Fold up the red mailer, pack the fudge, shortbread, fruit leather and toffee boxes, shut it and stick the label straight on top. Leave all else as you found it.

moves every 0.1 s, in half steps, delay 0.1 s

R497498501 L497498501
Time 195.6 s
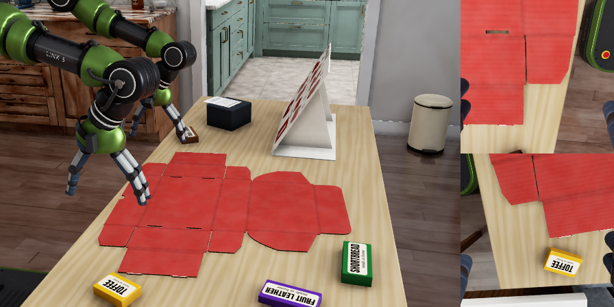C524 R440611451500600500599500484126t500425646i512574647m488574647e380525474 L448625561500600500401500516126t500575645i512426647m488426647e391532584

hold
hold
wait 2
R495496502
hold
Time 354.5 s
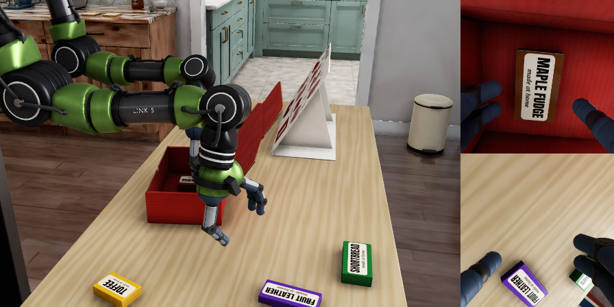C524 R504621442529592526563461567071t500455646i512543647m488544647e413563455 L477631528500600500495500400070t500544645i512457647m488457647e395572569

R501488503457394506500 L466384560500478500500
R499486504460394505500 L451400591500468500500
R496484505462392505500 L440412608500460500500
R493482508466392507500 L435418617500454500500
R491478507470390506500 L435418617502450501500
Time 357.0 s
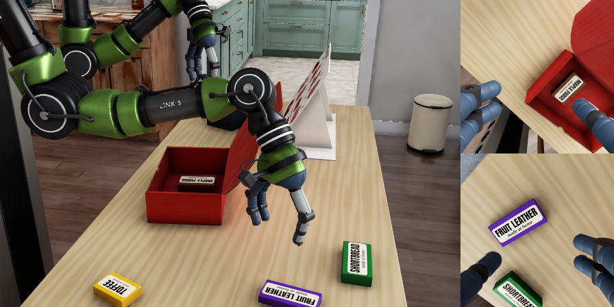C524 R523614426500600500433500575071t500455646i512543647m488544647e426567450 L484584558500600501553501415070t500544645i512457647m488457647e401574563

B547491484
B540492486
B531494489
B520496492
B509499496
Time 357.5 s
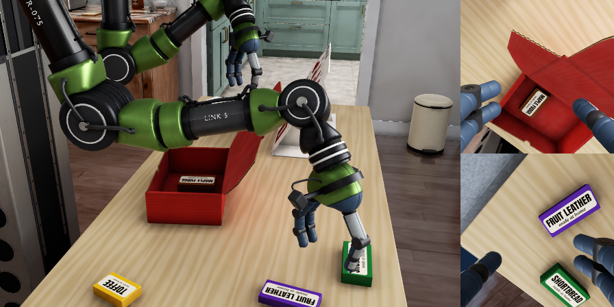C524 R541615410500600501438499578071t500455646i512543647m488544647e445568439 L510584543500600501548501412070t500544645i512457647m488457647e428574553

hold
hold
hold
hold
hold
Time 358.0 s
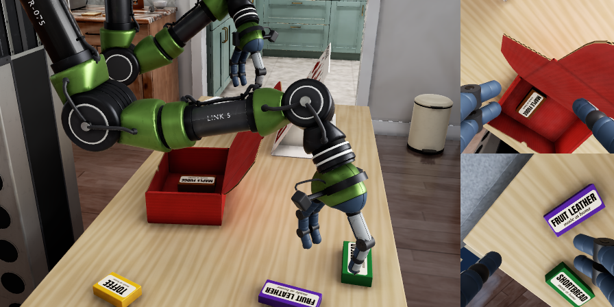C524 R541614409501600500438500579071t500455646i512543647m488544647e446568439 L509584543500600500547500412070t500544645i512457647m488457647e428574553

hold
hold
hold
hold
hold
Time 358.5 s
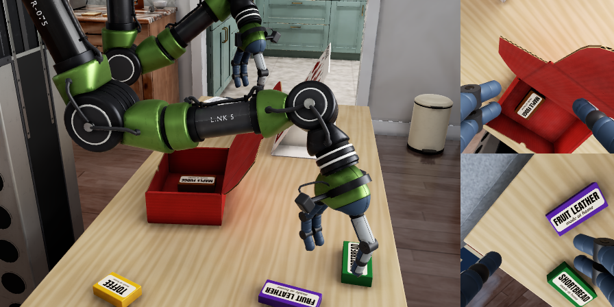C524 R542614409500600500438500579071t500455646i512543647m488544647e446568439 L511584543500600501547501412070t500544645i512457647m488457647e429574553

hold
hold
R518504532500480500500
R537510564500460500500
R553530595500442500500
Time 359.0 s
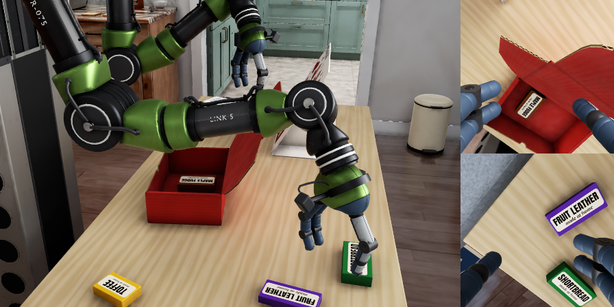C524 R543615411500600500435500576071t500455646i512543647m488544647e447567440 L511584543500600501547501412070t500544645i512457647m488457647e429574553

R563546610500434500500
R566552617500432500500
R568548618501432498500
R563556610501438498500
R554568594501446498500
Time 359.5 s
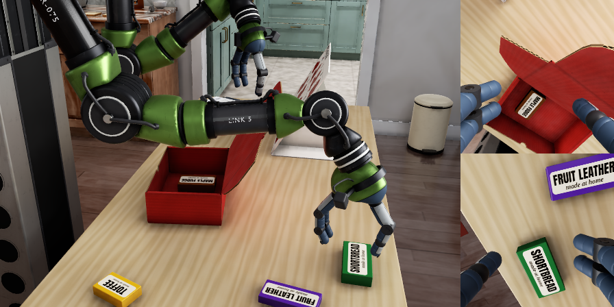C524 R554622430499600500411499545071t500455646i512543647m488544647e452565443 L511584543500600501547501412070t500544645i512457647m488457647e429574553

R535556563501464498500
R518534534
hold
hold
hold
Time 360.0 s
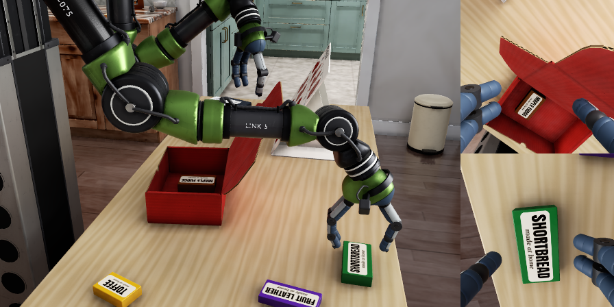C524 R562632442500600500402500522071t500455646i512543647m488544647e459562446 L511584543500600501547501412070t500544645i512457647m488457647e429574553

hold
R501522509
R505542517500502500500
R504556518
R502554511
